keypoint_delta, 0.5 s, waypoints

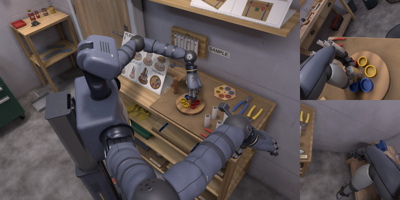R 290 698 421, 0 100 0, 96 0 27, 96, tips 15 -12 123, 21 106 124, 4 106 125, -13 107 122, -28 104 102. L 154 910 930, 1 100 0, -10 0 100, 18, tips 16 -29 124, 24 -62 125, 6 -63 125, -10 -43 56, -22 -42 51. Base. Camera 1004, -6 70 71, 100 9 0

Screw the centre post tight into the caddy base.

R500500500 L501500498471500507527500497t498508500i500492500m500492500r500502504l500501504 B500500500
